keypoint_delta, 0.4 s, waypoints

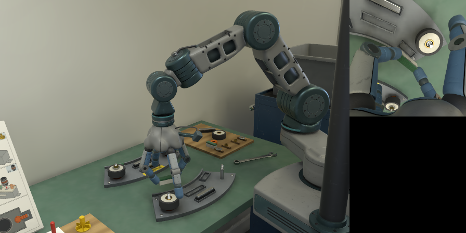R -42 500 904, 0 100 0, -93 0 -37, 38, tips 0 -28 157, 98 0 156, 0 29 157, -98 0 156. Camera 582, -1 34 94, 100 4 0

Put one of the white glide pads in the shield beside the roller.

R502530501485500493512500504t500517493i500500500m500473487r500500500
